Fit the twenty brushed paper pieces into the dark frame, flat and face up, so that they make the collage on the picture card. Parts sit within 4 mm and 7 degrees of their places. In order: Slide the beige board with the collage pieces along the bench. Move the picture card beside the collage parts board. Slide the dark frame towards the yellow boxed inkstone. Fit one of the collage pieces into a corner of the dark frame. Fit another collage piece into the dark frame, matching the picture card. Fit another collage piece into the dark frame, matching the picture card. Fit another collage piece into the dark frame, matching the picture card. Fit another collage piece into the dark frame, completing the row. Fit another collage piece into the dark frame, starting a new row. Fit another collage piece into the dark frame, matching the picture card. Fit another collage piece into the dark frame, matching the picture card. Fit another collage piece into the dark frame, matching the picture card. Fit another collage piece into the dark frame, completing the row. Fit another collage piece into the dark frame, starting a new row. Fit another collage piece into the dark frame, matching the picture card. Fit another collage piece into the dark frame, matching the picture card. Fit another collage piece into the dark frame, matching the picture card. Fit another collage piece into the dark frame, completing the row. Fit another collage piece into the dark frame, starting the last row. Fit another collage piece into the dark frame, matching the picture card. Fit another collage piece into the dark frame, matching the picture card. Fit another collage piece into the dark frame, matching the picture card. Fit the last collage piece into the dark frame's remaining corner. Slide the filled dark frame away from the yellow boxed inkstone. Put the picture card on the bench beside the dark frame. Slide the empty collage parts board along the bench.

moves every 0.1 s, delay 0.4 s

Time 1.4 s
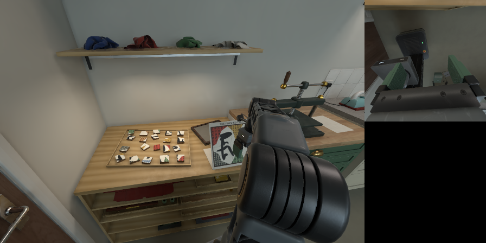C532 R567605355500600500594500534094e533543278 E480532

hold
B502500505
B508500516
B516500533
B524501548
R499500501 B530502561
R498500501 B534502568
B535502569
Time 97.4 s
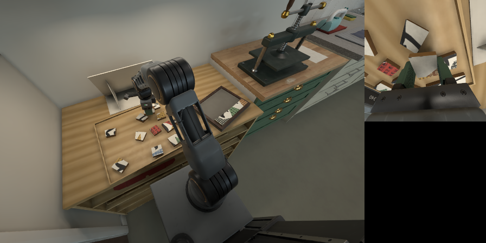C554 R458654382499600500485500599050e496556323 E473554

R554499513500511500500
R553500513500511499500
R553500512500512499500
R553500512500512500500
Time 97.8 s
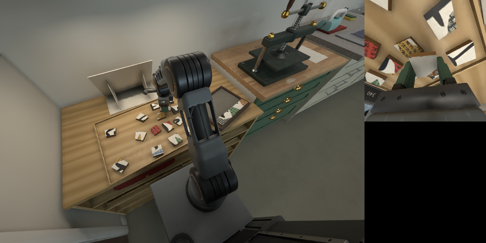C554 R484654388499600500505500600050e506553324 E473554

R553500512500511500500
R553500513500511499500
R553499513500511499500
R554500512500512500500
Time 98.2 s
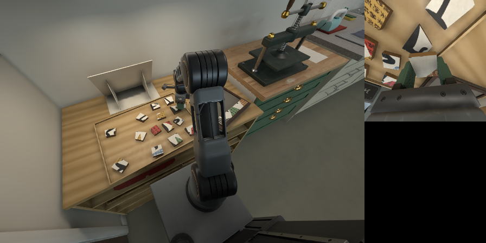C554 R504654393500600500520500598050e516553326 E473554

R553500512500512500500
R553500513500511499500
R553500513500511499500
R553500512500511500500
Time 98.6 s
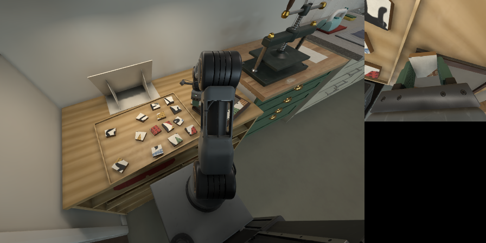C554 R528654398499600500537500593050e526555329 E473554

R553500512500512500500
R553500513500512499500
R552500512500511499500
R550501512501510500500
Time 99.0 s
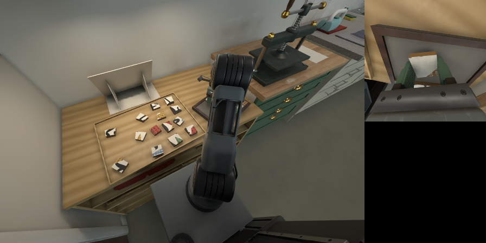C554 R554654404499600500554501584050e536560333 E473554

R546502511501510500500
R535505508500508499500
R523507505500505499500
R511505503
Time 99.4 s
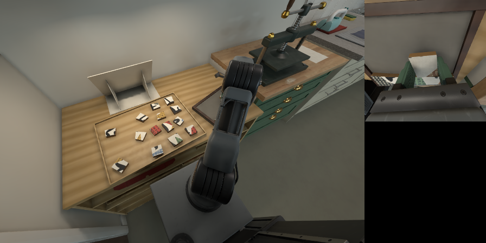C554 R573654409499600500565500576050e546568337 E473554

hold
hold
hold
hold
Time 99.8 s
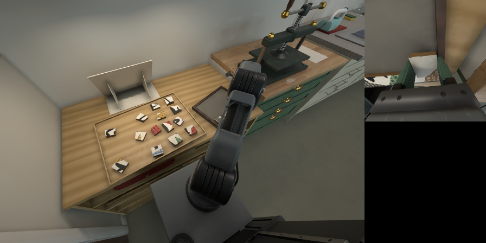C554 R584657412500600500571500570050e552575339 E473554

R499504500
R499508499
R500510500
R501509500500499500500
R501506500
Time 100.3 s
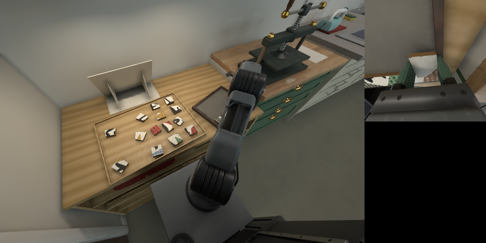C554 R584657412500600500571500570050e552575340 E473554

R502504500
R503502500
R503501500
R502500500
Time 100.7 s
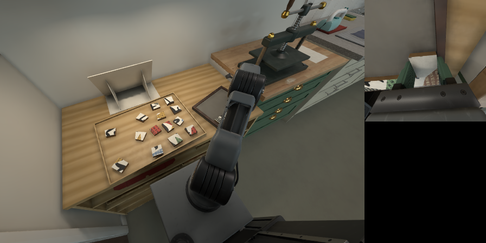C554 R584661412500600500571500571050e552577340 E473554

hold
hold
R501500500500500500505
hold
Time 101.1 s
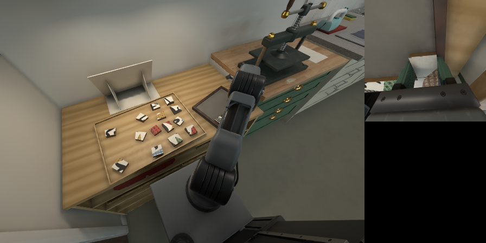C554 R585661412500600500571500571050e553578341 E473554

hold
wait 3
R500500500
hold
hold
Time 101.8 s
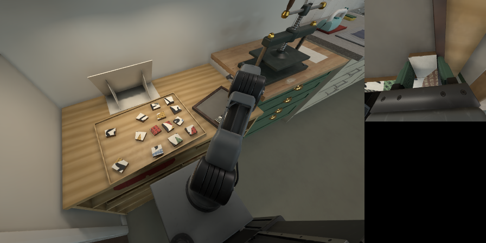C554 R585661412500600500571500571055e553578341 E473554

R500491500
R498483500500500500506
R486482500500502500500
R472487499500503500500
R458493499500505500500
R449497499500506500500
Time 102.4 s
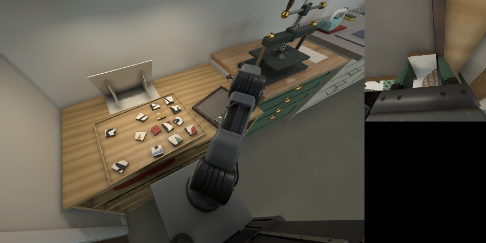C554 R585658412500600500571500571055e553576340 E473554

R444499499500506500500
R444500498500506500500
R445500498500506500500
R445500499499506501500
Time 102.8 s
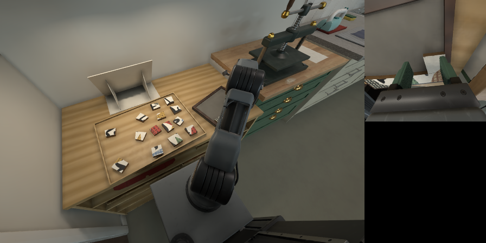C554 R572654411500600500575500566061e544568338 E473554

R445500499499506501500
R444500498500506500500
R444499498500506500500
R444499499500506501500
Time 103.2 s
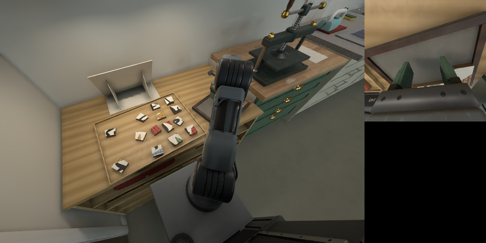C554 R548654410501600500580499559061e533563337 E473554

R445501499500506501500
R445500498500506500500
R445500498500506500500
R445500499500506501500
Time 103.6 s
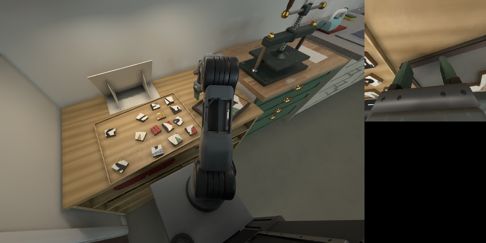C554 R523654410501600500586499552061e522562336 E473554

R447502499500506501500
R451503499500505500500
R464507499500503500500
R478509500500502501500
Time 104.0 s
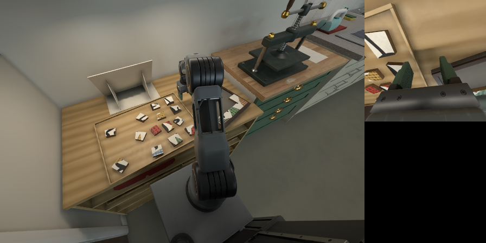C554 R497654409500600500591500542061e512563336 E473554

R490507500
hold
hold
hold
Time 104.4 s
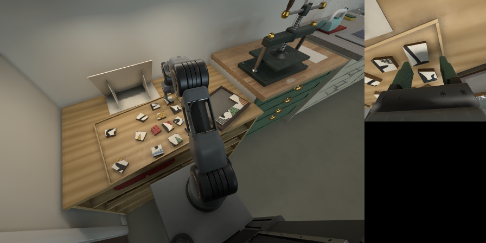C554 R480657408501600500593500537061e504567337 E473554

hold
R499507502500499500500
R497514504500497500500
R497516503
R499511501
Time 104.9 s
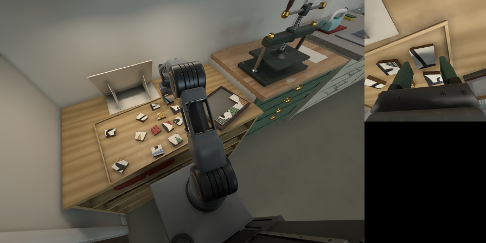C554 R480658408500600500593500537061e504567338 E473554

R500506500
hold
hold
R500500500500500500489
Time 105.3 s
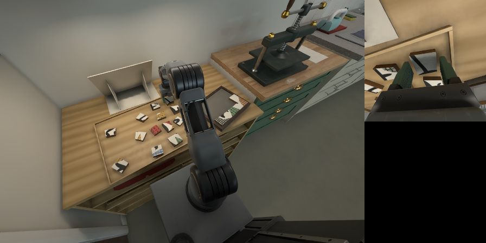C554 R479663409500600500592500539061e503571340 E473554

hold
hold
hold
hold
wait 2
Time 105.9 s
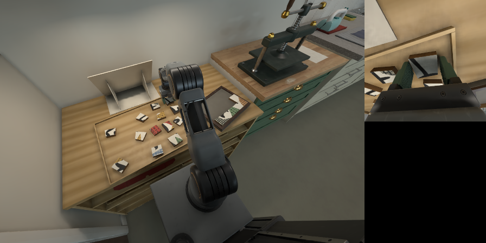C554 R479664409500600500592500539060e503571340 E473554

R500499500500500500497
hold
R500500500
hold
R500499500
R500492500
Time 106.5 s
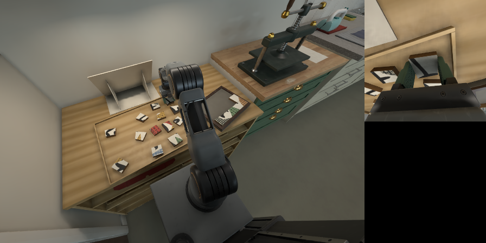C554 R479664409500600500592500539052e503571340 E473554

R502484500500501500500
R508479499500506500500
R518479498500514500500
R533486498500527500500
R546494497500538500500
R551499496500542500500
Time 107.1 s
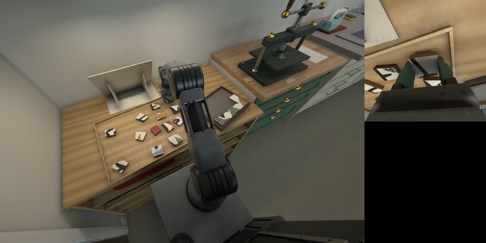C554 R480658409500600500593500536052e504568338 E473554

R552499496500543500500
R552500496500543500500
R552500496499543500500
R551500496499543500500
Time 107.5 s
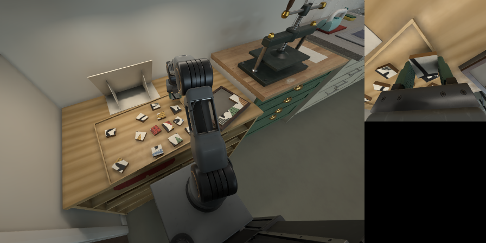C554 R495654408500600500600500494052e512562335 E473554

R552500496500544499500
R552500496500543499500
R552499496500543500500
R551500496500543500500
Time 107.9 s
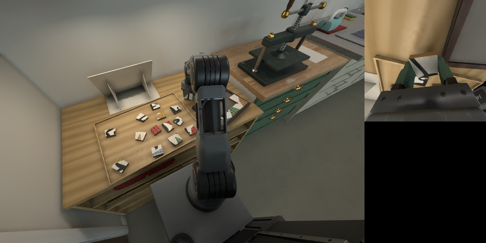C554 R520654407499600500571500429052e522560334 E473554

R551500496500543500500
R552500496500543500500
R551500496500542500500
R549501496499541499500
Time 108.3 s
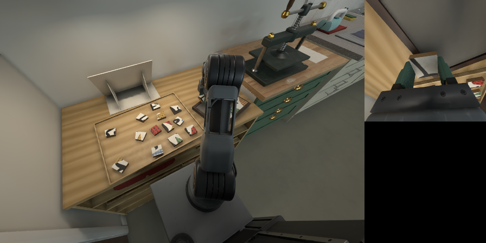C554 R540654405500600500521500402052e532559333 E473554

R545502497499537499500
R534505498500528500500
R521507498500518500500
R510505499500509499500
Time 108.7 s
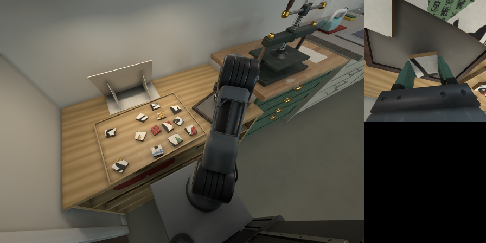C554 R562654403499600500459500409052e542562333 E473554

hold
hold
hold
hold
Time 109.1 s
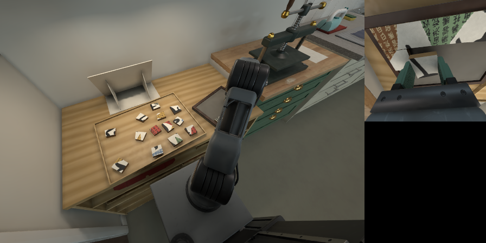C554 R575657402499600499428499431052e547565334 E473554

R501504500
R502508501
R502508501
R502505500
R503503499
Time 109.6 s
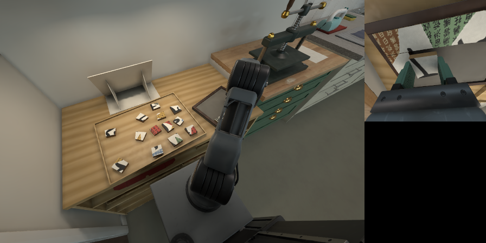C554 R575658403500600500428500431052e547565334 E473554

R503502500
R503501500
hold
R502500501
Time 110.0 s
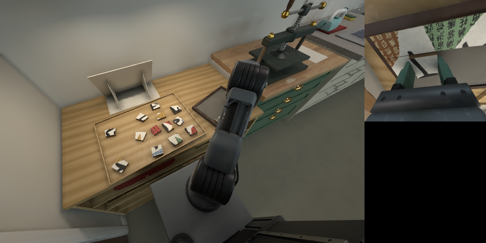C554 R576660403500600500428500431052e548566335 E473554

hold
R502500501
hold
R502500501501500500505
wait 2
R501500501500500499500
hold
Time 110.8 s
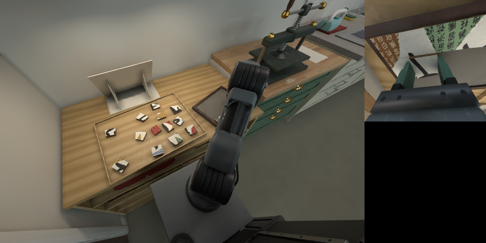C554 R577660403500600500428500431052e549567335 E473554

hold
hold
hold
R500491500
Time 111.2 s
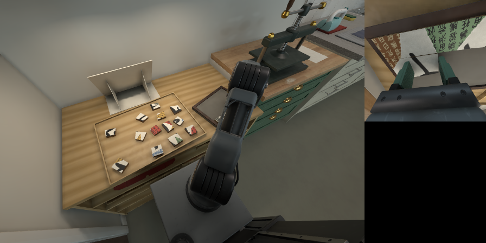C554 R577660403500600500427500431057e548567335 E473554

R498483498500498500510
R487484490500486500500
R473491480500473500500
R463496472500463500500
R458499468500457500500
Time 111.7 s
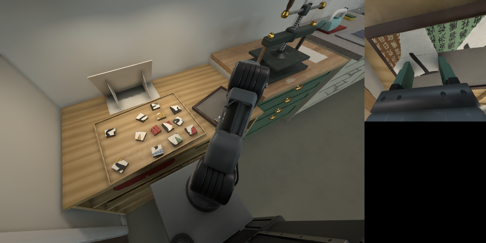C554 R577657403500600500428500431057e548565334 E473554

R456500466500455500500
R455500465499454500500
R455500466499455500500
R455501466499455500500
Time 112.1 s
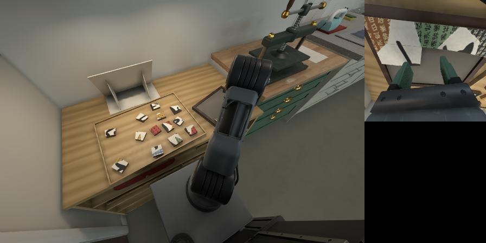C554 R564654393500600501463501407067e540554326 E473554

R455500466500454501500
R455500466500454501500
R455500466499455500500
R455500466499454500500
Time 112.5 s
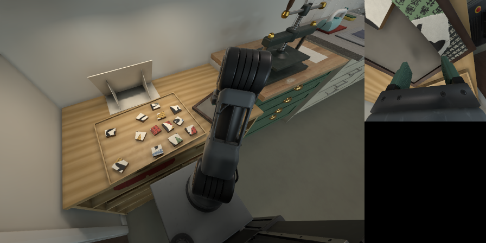C554 R545654378501600500530500405067e531545316 E473554

R455500466499454500500
R455500466500454500500
R455500466500454501500
R455501466499455501500
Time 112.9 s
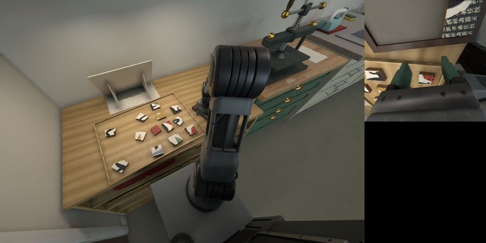C554 R524654362501600500588500453067e524540305 E473554

R457502468499456500500
R460504470499460500500
R470507478500470501500
R481510487500481501500
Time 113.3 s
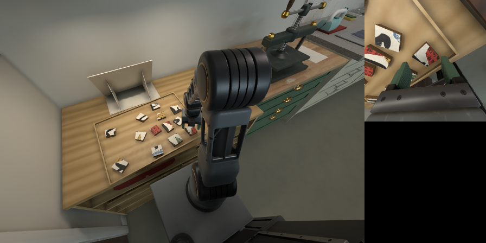C554 R504654347500600501598500519067e518537296 E473554

R491508494499491500500
hold
hold
hold
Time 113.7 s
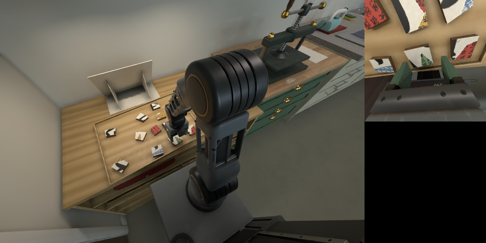C554 R492657337500600501579499561067e515537294 E473554

hold
R500507503500501501500
R500514505
R500514504500501500500
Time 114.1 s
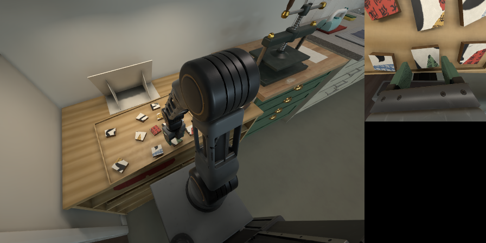C554 R491658336501600500578499563067e514537294 E473554

R500510501
R500506499
hold
hold
